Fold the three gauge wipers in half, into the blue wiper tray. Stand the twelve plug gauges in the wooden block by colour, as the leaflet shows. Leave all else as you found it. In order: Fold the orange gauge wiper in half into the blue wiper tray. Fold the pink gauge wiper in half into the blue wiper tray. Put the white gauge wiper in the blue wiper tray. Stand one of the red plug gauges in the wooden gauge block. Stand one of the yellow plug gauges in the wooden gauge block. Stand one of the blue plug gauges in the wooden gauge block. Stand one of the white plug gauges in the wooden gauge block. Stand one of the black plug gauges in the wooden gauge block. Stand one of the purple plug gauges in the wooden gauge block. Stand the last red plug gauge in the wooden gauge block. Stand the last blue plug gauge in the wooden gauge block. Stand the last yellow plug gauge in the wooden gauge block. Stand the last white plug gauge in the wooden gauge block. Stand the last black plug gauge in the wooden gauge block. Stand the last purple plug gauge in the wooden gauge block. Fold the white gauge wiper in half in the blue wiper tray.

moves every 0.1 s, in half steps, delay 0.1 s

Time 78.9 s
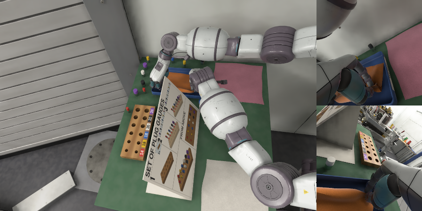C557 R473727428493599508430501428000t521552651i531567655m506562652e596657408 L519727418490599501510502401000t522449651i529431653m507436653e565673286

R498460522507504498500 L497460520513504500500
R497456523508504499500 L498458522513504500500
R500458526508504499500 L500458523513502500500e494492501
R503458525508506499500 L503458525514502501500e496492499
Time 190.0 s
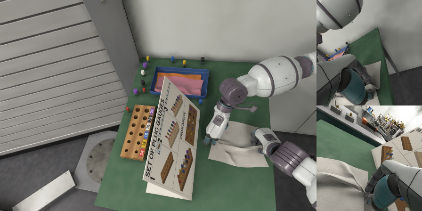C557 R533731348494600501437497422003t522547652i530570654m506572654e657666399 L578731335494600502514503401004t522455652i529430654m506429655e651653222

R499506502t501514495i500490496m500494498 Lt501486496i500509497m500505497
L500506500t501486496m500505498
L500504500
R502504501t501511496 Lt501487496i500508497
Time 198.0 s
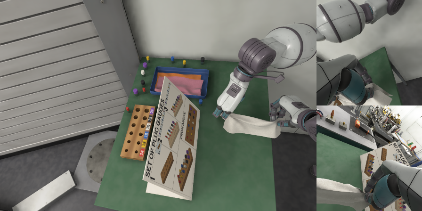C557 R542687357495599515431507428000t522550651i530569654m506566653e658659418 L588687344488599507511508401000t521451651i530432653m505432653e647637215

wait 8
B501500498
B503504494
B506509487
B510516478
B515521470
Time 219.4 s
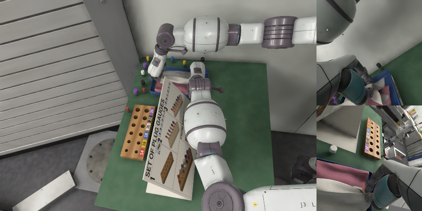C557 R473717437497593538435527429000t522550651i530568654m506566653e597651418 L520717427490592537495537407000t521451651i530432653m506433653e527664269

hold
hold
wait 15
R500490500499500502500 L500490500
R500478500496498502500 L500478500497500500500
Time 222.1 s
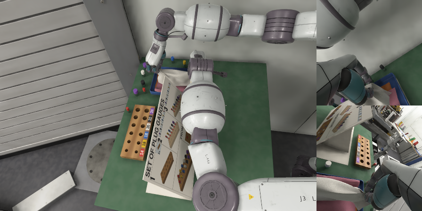C557 R472699434493598520435511424000t522550651i530568654m506566653e598647422 L519699424486597520493519402000t521451651i530432653m506433653e520650274

R494476472476502504500 L493472474472500506500
R493486474476502504500 L494482475472500506500
R494496475476500504500 L494494475471500505500
R496504476475500506500 L495500478472500506500
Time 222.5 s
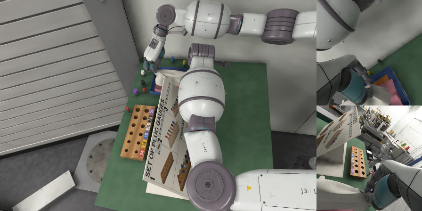C557 R471693428490599504434496425000t522550651i530568654m506566653e598648422 L518694418482598501493500400000t521451651i530432653m506433653e516640278

R496510479478500505500 L497506482475500506500
R497514482481500505500 L497512482478500505500
R495512483485500503500 L496512486482500503500
R496510489489500501500 L497510490489500501500
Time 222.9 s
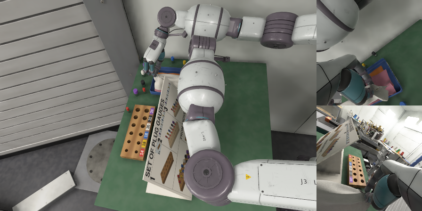C557 R470695423486598488435482426000t522550651i530568654m506566653e597650419 L517695413479596484493482402000t521451651i530432653m506433653e515636283

R498506493494500501500 L501506496494500501500
L500504497497500500500
R502500501
L500500500
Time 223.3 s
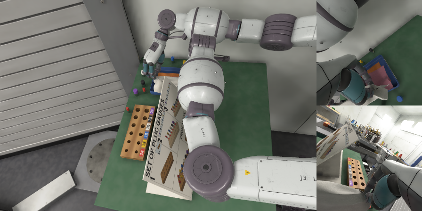C557 R470696421486597483435478427000t522550651i530568654m506566653e597651418 L516696411478595478493476403000t521451651i530432653m506433653e515635285

hold
hold
hold
hold
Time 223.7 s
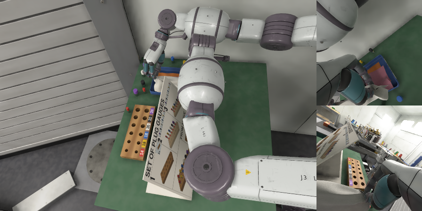C557 R470696421486597483435478427000t522550651i530568654m506566653e597651418 L516696411478595478493476403000t521451651i530432653m506433653e516635285

hold
hold
hold
hold
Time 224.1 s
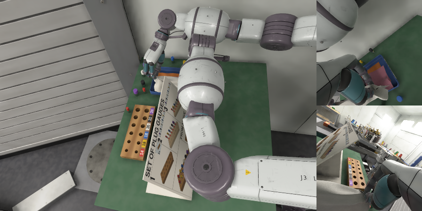C557 R470696421486598483435478427000t522550651i530568654m506566653e597651418 L516696411478595478493476403000t521451651i530432653m506433653e516635285

hold
hold
hold
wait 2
R500506500 L500506500
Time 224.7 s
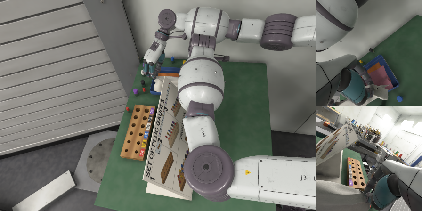C557 R470696421486598483435478427000t522550651i530568654m506566653e597651418 L516696411478595478493476403000t521451651i530432653m506433653e516635285

R500512500 L500512500
R500518500499500502500 L500518500
R499522502 L499520502
R499524504500500500500 L499522504
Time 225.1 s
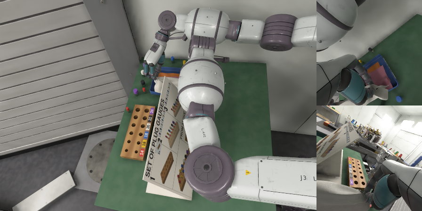C557 R470699421485597483435477427000t522550651i530568654m506566653e597651417 L516699411478595478493476403000t521451651i530432653m506433653e516636285

R501524508 L502522507
R503516515506500499500 L505516517503500500500e503504512
R505510522507500498500 L507510523
R504504527508500499500 L506506528504500501500
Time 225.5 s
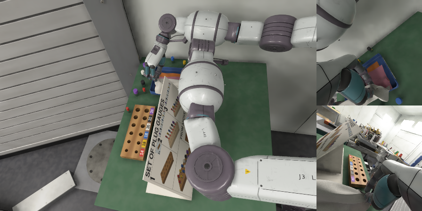C557 R470703423486598484435478427000t522550651i530568654m506566653e596651417 L516703413478595479493477403000t521451651i530432653m506433653e517638287

R506504528508500499500 L506506528504500501500
R507510526510500497500 L507510526506500499500
R506510525510500497500 L507510526507500498500
R504510524512502497500 L506510525507500498500
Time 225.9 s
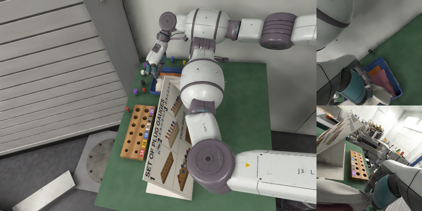C557 R471705429487599490435484426000t522550651i530568654m506566653e596649419 L518704419478596482493480402000t521451651i530432653m506433653e518640291

R504510524512502497500 L504510524506500499500
R505510522512500497500 L505510522506500499500
R505508519511500499500 L505506519506500499500
R503506512508500499500 L503506515506500499500
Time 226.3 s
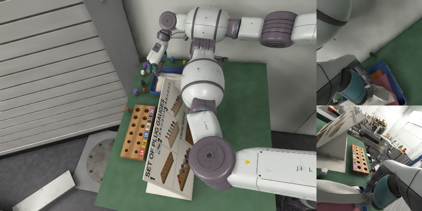C557 R472706434489599498434491425000t522550651i530568654m506566653e597648419 L519706424479597485493483402000t521451651i530432653m506433653e520641293

R501504508507500498500 L503504510
L502502504503500500500
hold
L500502500
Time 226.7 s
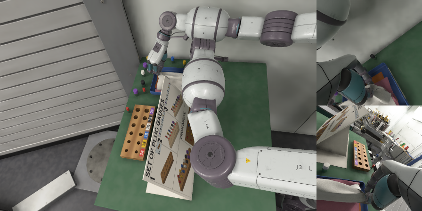C557 R473707436490599503434495425000t522550651i530568654m506566653e597648420 L519707426480597488493486401000t521451651i530432653m506433653e520643294

R500500500
hold
hold
hold
R500498500
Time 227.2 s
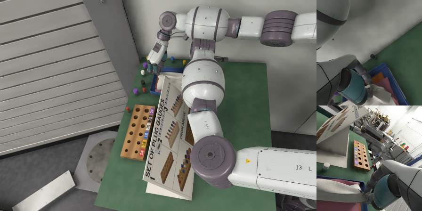C557 R473707436490599503434495425000t522550651i530568654m506566653e597648420 L519707427480597488493486401000t521451651i530432653m506433653e520643294

hold
hold
hold
R502504504503500500500 L500502503
R502506507506500499500 L501506508503500500500
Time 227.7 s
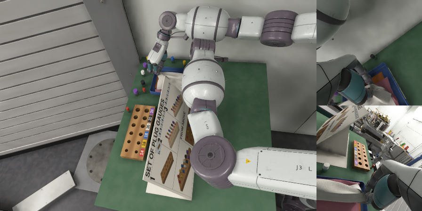C557 R473707436490599504434496425000t522550651i530568654m506566653e597648420 L519707427480597488493487401000t521451651i530432653m506433653e521643294

R503510512508500499500 L504510514506500499500
R503510518510500497500 L505512517507500498500
R505512519512500497500 L503512518507500498500
R505514519512502497500 L502514520508500499500
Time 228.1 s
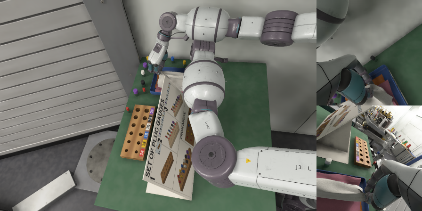C557 R474709439491599509434501425000t522550651i530568654m506566653e597648420 L520709429481598491493490401000t521451651i530432653m506433653e521645295

R505518519512502497500 L505516519511500499500
R505518519512502497500 L505518519511500499500
R503518518512500497500e503496505 L503518518510500497500e507512501
R503520515512500497500e502496504 L505520517510500497500
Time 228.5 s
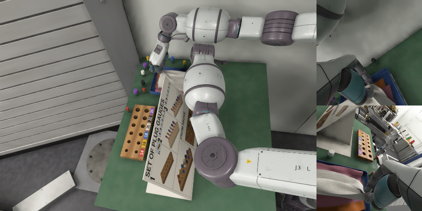C557 R475713444493598518433509426000t522550651i530568654m506566653e598649421 L521713434482598498493497400000t521451651i530432653m506433653e523648296

R502520517511502499500e502500501 L503522515511500499500
R503522515511502499500 L504524514511500499500
R504524514511502499500 L503524512511500499500
R503524512510502497500 L501522511511500499500
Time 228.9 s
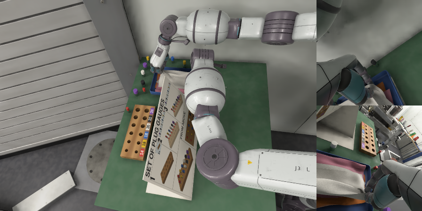C557 R475718448495596527433517428000t522550651i530568654m506566653e598649421 L522718438484598506493505400000t521451651i530432653m506433653e525653296

R503522510508502499500 L503524510510500497500
R499518507508502499500 L502520507508500499500
R501516506506502499500 L501514506506500499500
R500512503503502500500 L500510503504500498500
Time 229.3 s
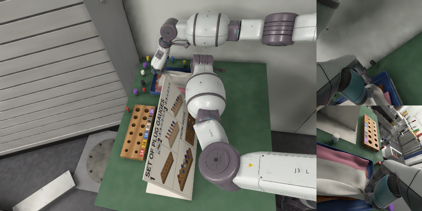C557 R476722450496595532432521430000t522550651i530568654m506566653e598650421 L522721440484598511493510401000t521451651i530432653m506433653e527656295

R502506501 L500506500
R500502500502500501500
L500500500502500501500
hold
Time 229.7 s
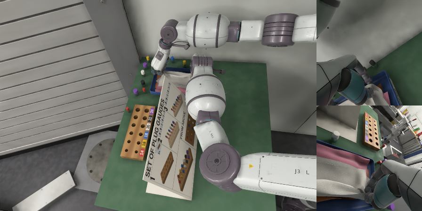C557 R476723450496594533431522431000t522550651i530568654m506566653e598650420 L522722440485598513493512401000t521451651i530432653m506433653e527657294

hold
R500490497498500499500 L498490499
R499478494 L500478497
R497462490494500501500 L498462493
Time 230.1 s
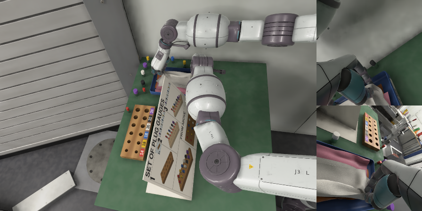C557 R476721449496594533431521430000t522550651i530568654m506566653e598650420 L522721440485598513493512401000t521451651i530432653m506433653e527657294

R498456486492500501500 L499456489498500499500
R495448481489498501500 L498450483497500500500
R493448474488498503500 L496448479497500500500
R492448471486498502500 L492450475497500500500e479468478
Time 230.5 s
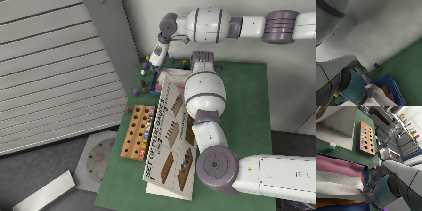C557 R475710445495596526432515428000t522550651i530568654m506566653e599649423 L522710436484598512493511401000t521451651i530432653m506433653e524653290

R493452467483498502500 L493452474
R490454464482498503500 L494454472496502499500
R491460460482496503500 L494458469
R491462457481494505500 L493462467
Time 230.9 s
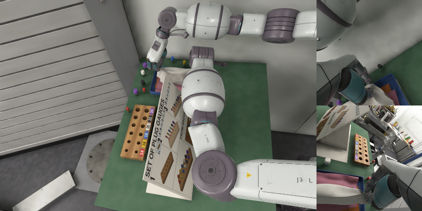C557 R473701437492599514433505426000t522550651i530568654m506566653e599648423 L520701430485598510492509401000t521451651i530432653m506433653e520647285

R491464454479494504500 L490466464497502500500
R490472451479494504500 L490472461
R489476450479494504500 L490476461496500499500
R490490448478494505500 L491488460496500499500
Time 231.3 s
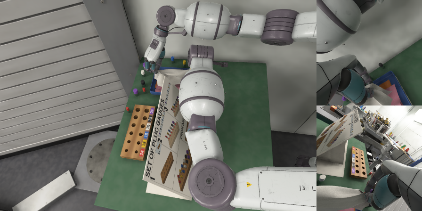C557 R471695427489599499437492423000t522550651i530568654m506566653e597648420 L518695422484598509492508401000t521451651i530432653m506433653e518644278

R490498446478492505500 L490496461
R490506448481492505500 L492506465497500500500
R491508457485494503500 L491506470497500500500
R495510468490496503500 L493506479
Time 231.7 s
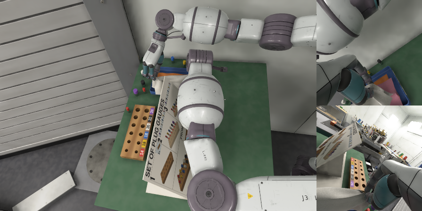C557 R469695417486598486441481422000t522550651i530568654m506566653e595650417 L517695416484598507492506401000t521451651i530432653m506433653e517643273

R497510478493498502500 L496508486e497494488
R499506489 L498506493
hold
hold
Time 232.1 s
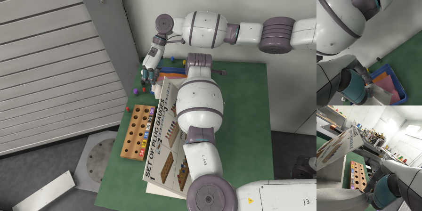C557 R468696412485597482442477422000t522550651i530568654m506566653e595651414 L516696413484598507491506401000t521451651i530432653m506433653e516642270

hold
hold
hold
hold
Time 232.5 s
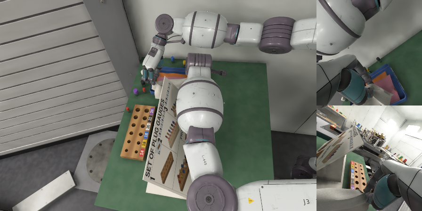C557 R468696412485597482442477422000t522550651i530568654m506566653e595651414 L516696413484598507492505401000t521451651i530432653m506433653e516642270

hold
hold
hold
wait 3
R500506500 L500506500
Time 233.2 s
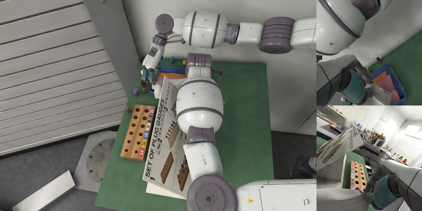C557 R468696412485597482442477422000t522550651i530568654m506566653e595651414 L516696413484598507492505401000t521451651i530432653m506433653e516642270

R500512500 L502512501
R500520500 L502520501497500500500
R500522503 L502524501
R500524510 L502524504496500502500
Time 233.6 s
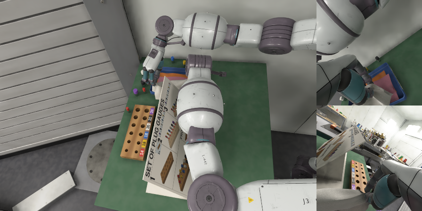C557 R468699412485597482442477422000t522550651i530568654m506566653e594651414 L516699413484599506492504400000t521451651i530432653m506433653e517643270

R502522517 L504522508493500502500
R503514522503500500500 L503512515493500502500
R504506527 L503508518493500502500
R505504529506502499500 L507506521493500502500
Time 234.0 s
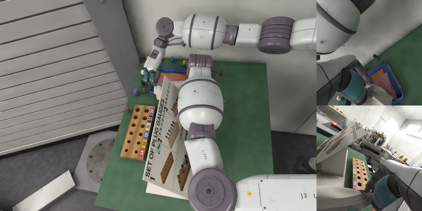C557 R469703416485597483442477422000t522550651i530568654m506566653e594650413 L516703415483599502491500400000t521451651i530432653m506433653e517644274

R506504531506502499500 L505506519
R506506531507502498500 L507504521496500502500
R506506531 L505506519
R505506529507502498500 L504506521497500500500
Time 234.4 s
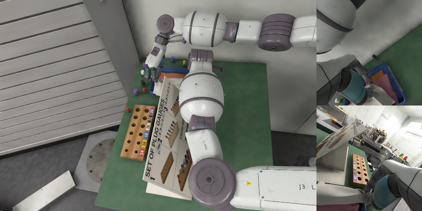C557 R470704423486598487441481422000t522550651i530568654m506566653e594648415 L518704419482598498491496400000t521451651i530432653m506433653e518644280

R506508531507502498500 L507508521497500500500
R505506529510504497500 L505506522
R505506529510504497500 L505508522499498502500
R507508526512502497500 L507510521
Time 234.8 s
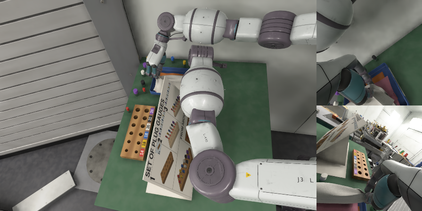C557 R471705429487599492439486422000t522550651i530568654m506566653e594646417 L518706423482598496492495400000t521451651i530432653m506433653e519644286

R507508526512502497500e509496515 L507510521500498500500
R504510527512504497500e507496513 L504510521
R504512527512504497500e505498509 L505510522
R506514525515502497500e507504508 L504512521503500500500
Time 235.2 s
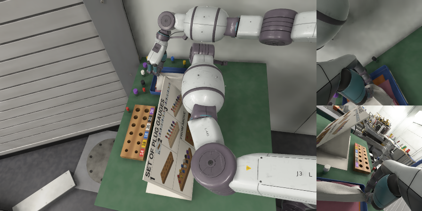C557 R473708436490599502437495423000t522550651i530568654m506566653e595646419 L520708428482598496493494400000t521451651i530432653m506433653e521646292

R506514525518502497500 L505514519504500501500
R504514524518504497500 L505514519506500499500
R504516524517504498500 L505514519506500499500e507508508
R505518522515502497500 L503518518508500499500e507508508
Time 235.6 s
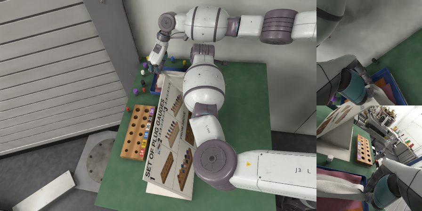C557 R474710441492599513435505424000t522550651i530568654m506566653e596646420 L521711432482598499493497400000t521451651i530432653m506433653e522648294

R504520521515504497500 L505520517508500499500e508514503
R502520520514504498500 L503522515508500499500
R505526517512504497500 L504526514507500498500
R503526518511504499500 L503526512508500499500
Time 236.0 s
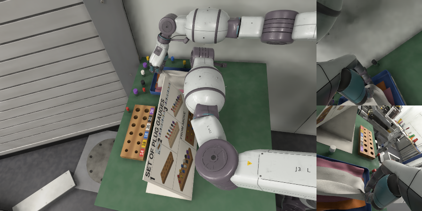C557 R475715445494597523434514427000t522550651i530568654m506566653e597647421 L521715436483599504493502400000t521451651i530432653m506433653e524650295

R503524515511504499500 L502524514511500499500
R504526511511504499500 L503526510510500497500
R502522507510502500500 L503524505507500498500
R499516504507502501500 L500516503506500499500
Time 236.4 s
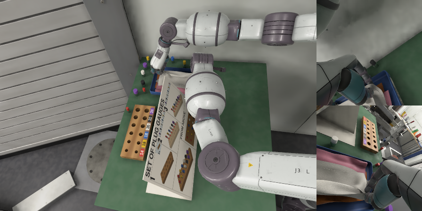C557 R475720448496595531432520430000t522550651i530568654m506566653e598649421 L522720439485598510493509401000t521451651i530432653m506433653e526655295

R500514503 L500514500506500499500
R500508500501500498500 L500508500
hold
hold
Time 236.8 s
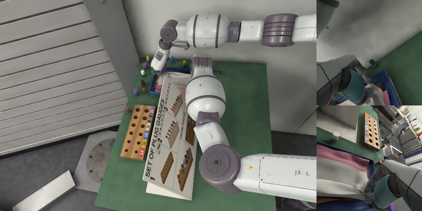C557 R475722449497594533431522431000t522550651i530568654m506566653e598650420 L522722439485598512493512401000t521451651i530432653m506433653e527657293

hold
hold
hold
R500502500t501510496i499492497m500500499 L500502500t502490496i500507497m501502499
R500506500t500498499i499502499m499508500 L500504500t501501500i500497500m500494501
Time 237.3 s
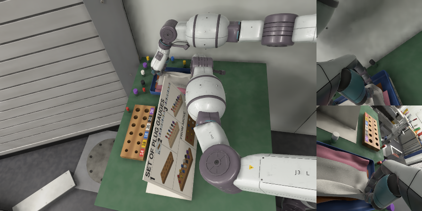C557 R475722449497594533431522431000t522550651i530568654m506566653e598650420 L522722439485598513493512401000t521451651i530432653m506433653e527657294

R500508500t499485502i500514501m499516502 L500506500t501514502i500486501m500484501
R498506499502502501500t500480502i500517501m500517502 L500506500t500519502i500482501m500484501
Rt500482502i500515501m500513501 Lt500518502i500485501m500487501
Rt500491501i500507500m500506500 Lt500509500m500494500
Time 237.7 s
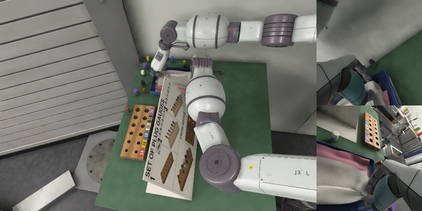C557 R475724449497594534431522431027t522535653i530582655m506582655e598651419 L522724439485598513493512401027t521465653i530418654m506417654e528658294

Ri500502500 Lt500503500i500498500
hold
hold
hold
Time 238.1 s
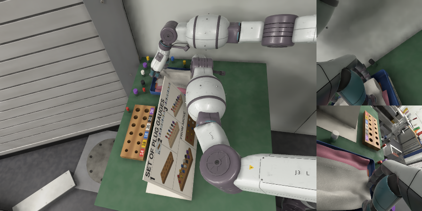C557 R475724449497594534431522431036t522529654i530586654m506586654e598650420 L522724439485598513493512401036t521471653i530414654m506414654e528658294

hold
R500494500 L498492499
R501486498 L498484499
R500476497497500500500 L498476496501498498500
R499470494 L501472496
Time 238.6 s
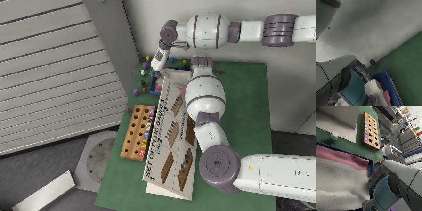C557 R475722449497594534431522431036t522529654i530586654m506586654e598651420 L522721439485598513493512401036t521471653i530414654m506414654e527657293

R498466493497498500500 L499466494
R499464492 L497462495
R499462492497500500500 L498462493e486478492
R498464493 L498464493
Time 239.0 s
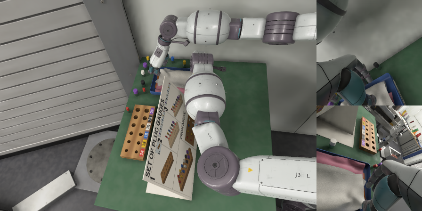C557 R475714447496595532431521430036t522529654i530586654m506586654e599650422 L522714437486598513494512401036t521471653i530414654m506414654e525655291

R498466496497500500500 L498466496
R499470494 L500470497
R500478497 L500478497
R498484499498500499500 L500484497502500501500
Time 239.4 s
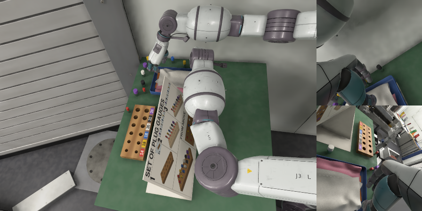C557 R475708446496595531431519430036t522529654i530586654m506586654e600649424 L521708436485598513494512401036t521471653i530414654m506414654e523651290

R498492499
hold
L498500499
hold
hold
